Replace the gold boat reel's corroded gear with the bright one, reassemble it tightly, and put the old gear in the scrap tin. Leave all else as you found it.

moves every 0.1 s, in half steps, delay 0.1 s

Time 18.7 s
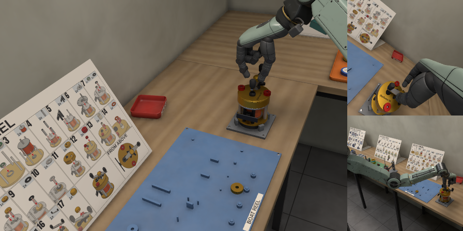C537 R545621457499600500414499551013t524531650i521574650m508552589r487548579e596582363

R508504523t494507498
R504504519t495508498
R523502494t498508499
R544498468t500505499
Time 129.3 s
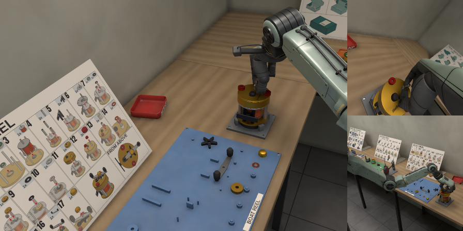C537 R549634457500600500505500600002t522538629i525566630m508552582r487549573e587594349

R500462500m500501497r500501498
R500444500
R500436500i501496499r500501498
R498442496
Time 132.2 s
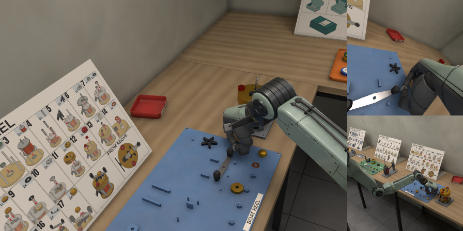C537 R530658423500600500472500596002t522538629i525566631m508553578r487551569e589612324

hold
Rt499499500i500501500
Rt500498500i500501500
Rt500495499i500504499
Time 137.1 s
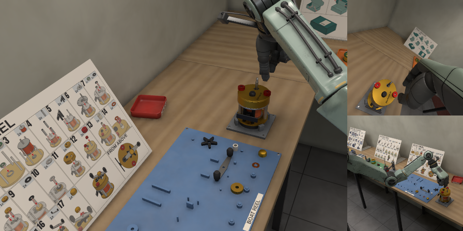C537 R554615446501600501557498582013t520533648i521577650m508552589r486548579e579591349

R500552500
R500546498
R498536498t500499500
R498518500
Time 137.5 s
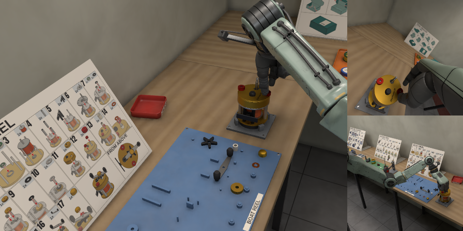C537 R554627447501600501559499581013t519533649i521579650m508552589r487548580e580593347

R500506500
hold
hold
Rt500504500i500498500
Rt500506500i500496500
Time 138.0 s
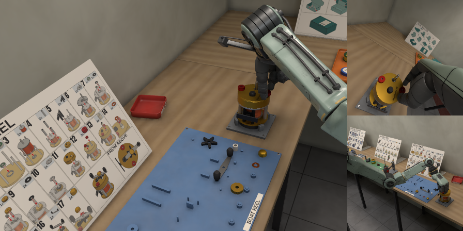C537 R554629447501600501559498581014t520533649i521579650m508553590r487548580e580594346

hold
Rt500505500i500496501
Rt500500499i501496500
Ri501495500
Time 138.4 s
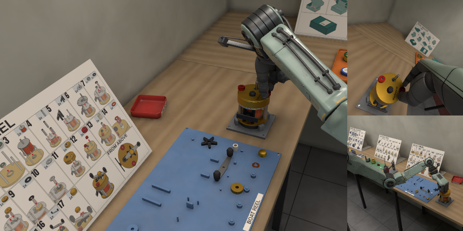C537 R554629447501600501559499581008t520537649i521575650m508553590r487548580e580594346

Ri501494500
Rt500508499i500495499m500500499r500500499
Rt501515497i501490496m500500496r500500497
Rt502520495i503485494r500500496
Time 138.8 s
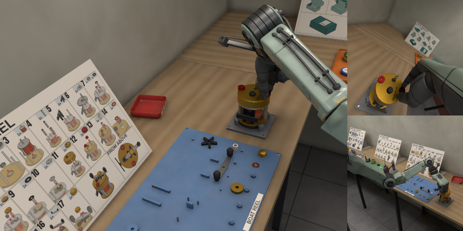C537 R554629447501600502559498581006t520536648i521571651m508553589r487548580e580594346

R500502500500494500500t502518495m500500496r500500496
R500504500500484500500m500500496r500500497
R502506502500476500500i502484494m500500496r500500497
R500506502500468500500m500500496r500500497
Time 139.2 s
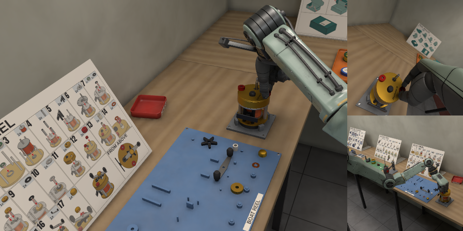C537 R554629446501600501554498584004t520539649i522572650m508553584r487548575e581595345

R500506502500464500500m500500496r500501497
R502506502500464500500m500500496r500501497
R500506502502464500500
R500506502502462500500m500501497r500501497
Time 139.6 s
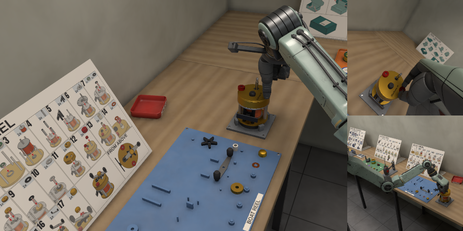C537 R554629447500600501531499595004t520539649i522571650m508553579r487549571e586599343

R502506502500462500500
R500506502500462500500
R500506502500464500500r499502499
R500504500500464500500
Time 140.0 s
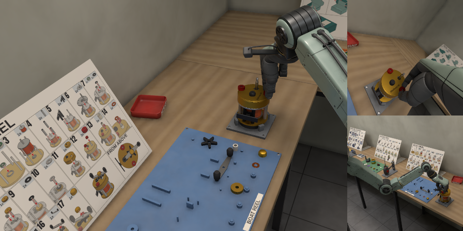C537 R554629447500600502503498600004t520539649i522571650m508554576r487550568e590602342

R500504502500470502500
hold
hold
R500504500500500500500
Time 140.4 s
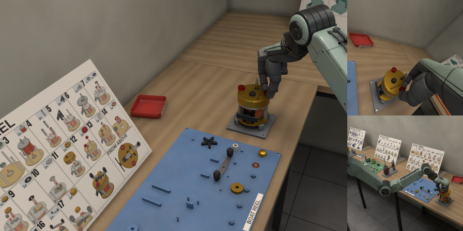C537 R554629447500600502483498598004t520539649i522571650m508554576r486552567e593602342

hold
R500504502500498500500t501509498i501492498
R500502502t500499500i500499500
R500500500500496500500i500501500
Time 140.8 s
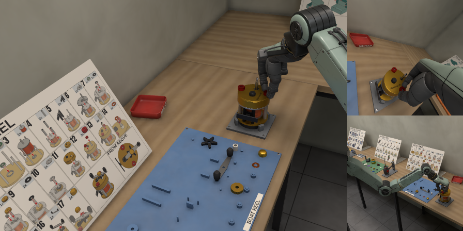C537 R554629447500600502482498598005t520539649i522571650m508554576r486552567e593603342

R500500500500494500500
R500500500500496500500t500499500i500501500
R500500500500496500500i500501500
R507500491500504500500t500498500i500502500
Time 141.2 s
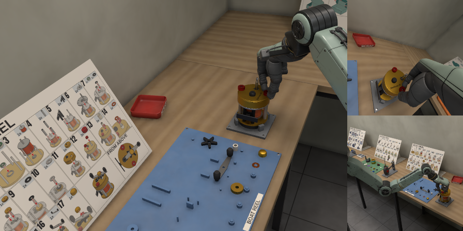C537 R554629447500600502479498598007t520537649i522573650m508554576r486552567e594603342

R519500476500522500500
R513500473500534500500i500500499
R494500485500536500500
R476500497498536500500i501492498
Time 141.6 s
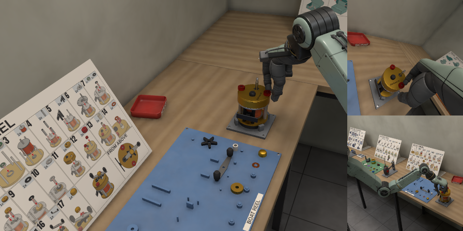C537 R556629444499600502493498600014t520535649i521582651m508554576r486552567e594605339

R472500501498536498500i501489498
R470500501500534498500i502488497
R472500497500536500500i502486497
R487500513500534500500i502486497
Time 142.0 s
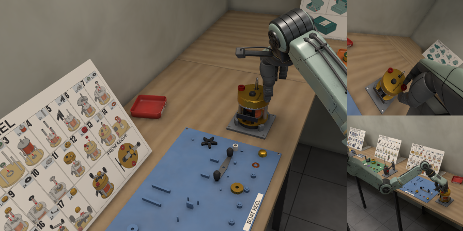C537 R552629444500600502520498598014t520535649i520582651m508554576r486552567e587602340

R514500542498530498500i502485497
R528498543498522500500
R528498519t501509498i500499500
R522498500t504516498i499506502
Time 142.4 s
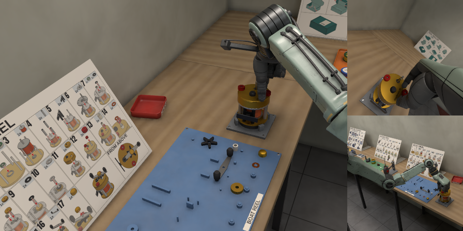C537 R553629449501600500541499591019t517522650i522567648m508554576r486552567e583595346

R519498496t506517497i499507502
R518498498t505515497
R518498502t503515497i500503501
R507496491t502514497
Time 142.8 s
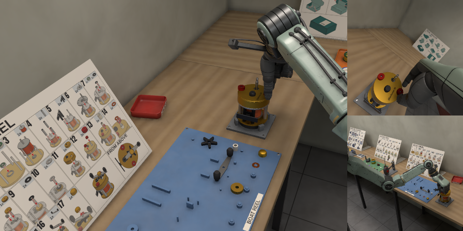C537 R557629448500600501542499591014t520530649i521574650m508554576r486552567e585597345

R484496462t503514497i500501500
R470498461t502510498
R471500487t500499500m500500502r500499502
R477500508500500500500t498492502m500499503r500499503
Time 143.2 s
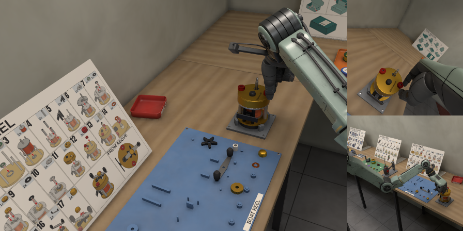C537 R556629443500600501542499591002t522543647i521576650m508554576r486552567e585600341

R477500512t498491502i502493499m500500502
R473500505i502491498m500500502
R472500499i502489498m500500501
R489500511t499499500i501488497
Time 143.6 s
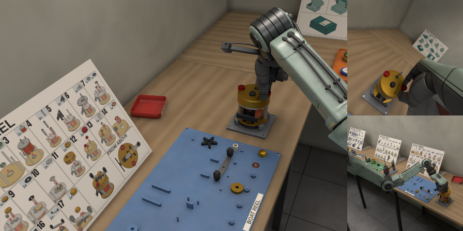C537 R551629445501600502543498590012t521536648i521582651m508553579r486551570e582598343

R518500540i501488497
R534500544t500501500i501493498
R529500515i500502501m500500502r500499503
R523500492i499505502m500499504r500498504
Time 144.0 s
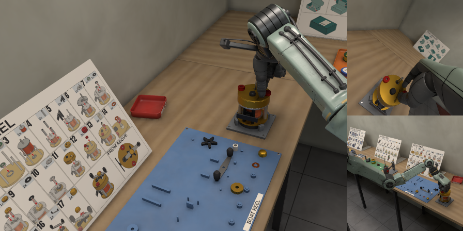C537 R553629450501600501542499591010t521532649i522570648m508553579r486551570e582595347

R521500490t496507499i499505502
R524500497t494508499i499503501
R526502501t494510498
R511500489t496511498
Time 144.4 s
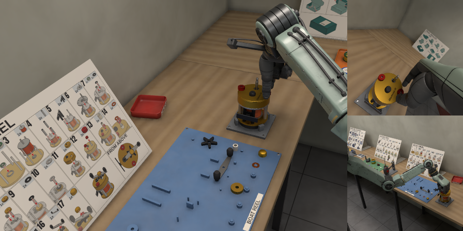C537 R556629448500600502542498591016t521529650i521575650m508552583r486549574e585597345

R482500460t499510498
R466500456t501501500m500500502r500500501
R471500485t502497501m500500503r501500503
R479498508
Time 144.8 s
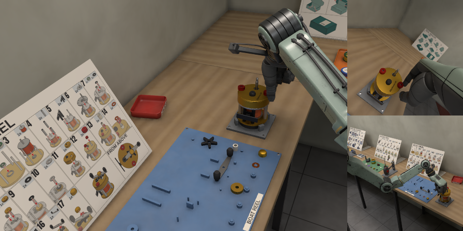C537 R555629442500600502542498591007t517540648i520579651m508552584r486549574e585601341

R477500512t501497500i501493498m500500502
R473500507i502492498
R472500501i502490498
R489500513i502489497
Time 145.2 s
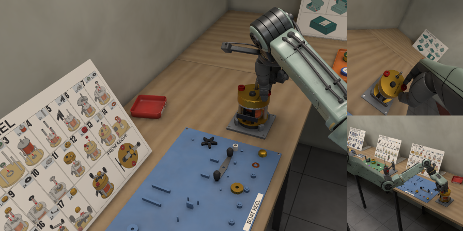C537 R551629444501600502543498590013t519536649i520583651m508552587r487549577e582598342

R518500540i501488497
R531498548t501501500
R519500528i499502501m499500501r500499501
Ri499505502m499500502
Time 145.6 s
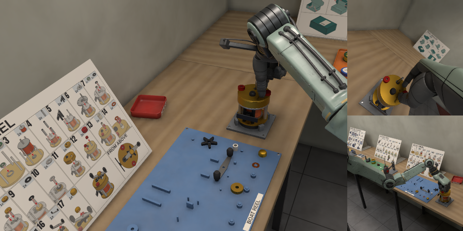C537 R552629450501600501542499591010t520532649i522571648m508552587r487549577e582594347

R504500502t498507499
Rt498508499
R510500499t498509498i500501500
R517500492t497510498
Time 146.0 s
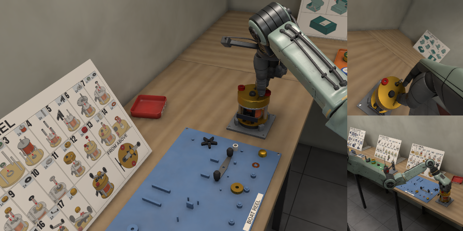C537 R553629451500600501542498591014t521530650i521576650m508552588r487548578e582594347

R521502488t496511498
R523502490t493511498
R527500495t492511497
R528500501t492513496
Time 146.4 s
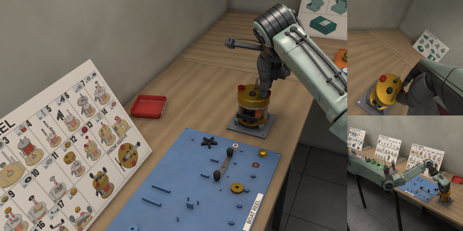C537 R555629449500600502542498591014t524531650i521576650m508552589r487548578e584597345

R511500491t496514496
R482500462t500509498
R468500456t503497501r500500501
R473500485t504492502
